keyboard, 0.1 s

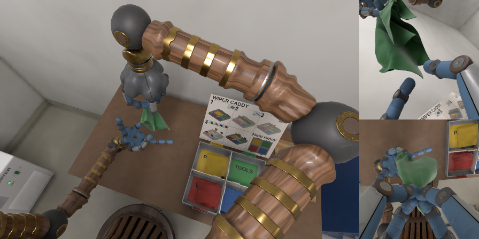R -95 532 346, 0 100 0, 37 0 -93, 4, tips 0 -13 176, 3 -1 177, -1 11 176, -14 -3 173. L -126 754 350, 73 -68 -3, -4 0 -100, 27, tips 0 24 179, 146 0 158, 0 -23 179, -146 0 157. Base. Camera 1090, 0 88 48, 100 0 0

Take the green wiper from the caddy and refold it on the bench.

R> x4 L> d2 r2
